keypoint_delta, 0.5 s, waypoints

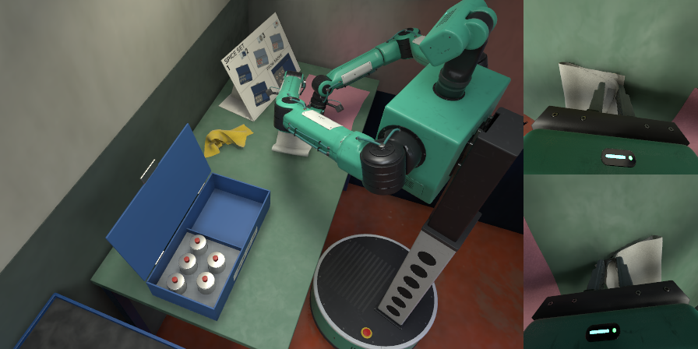R 201 1259 1217, -15 92 -35, -34 -38 -86, 22. L 92 1260 1249, -13 92 -37, 34 39 86, 22. Base. Camera 2135, -1 78 62, 100 1 0

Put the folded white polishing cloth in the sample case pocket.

R501488504526506564524528558 L501488503526506563524529558 B500500500
